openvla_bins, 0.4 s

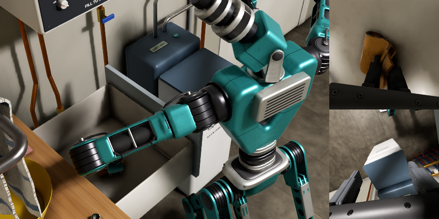R 258 -277 1723, -1 71 71, -84 38 -38, 94. L -187 207 1748, -11 40 91, 26 90 -36, 18. Camera 2041, 0 -71 -71

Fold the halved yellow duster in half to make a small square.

128 128 128 128 128 128 255 127 120 120 116 130 126 48
